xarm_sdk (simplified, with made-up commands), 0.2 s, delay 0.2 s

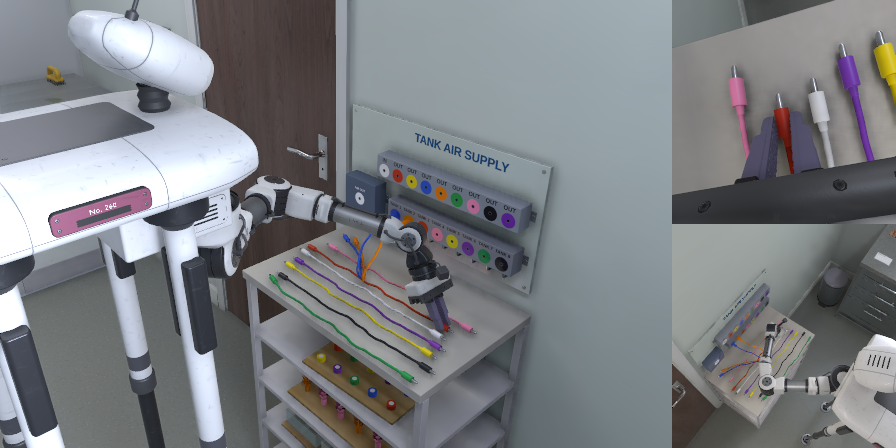R 725 -214 16, 0 -51 -86, -100 1 -1, 14. Base. Camera -256 -932 924, 59 66 -47, 75 -66 0
arm.set_servo_cartesian([725.1, -213.5, 15.6, -179.2, -30.7, -91.1])
arm.set_gripper_position(108)
base.move(0.0, 0.0, 0.0)

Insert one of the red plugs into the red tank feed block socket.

arm.set_servo_cartesian([726.6, -213.7, 25.6, -179.1, -30.7, -91.1])
arm.set_gripper_position(3)
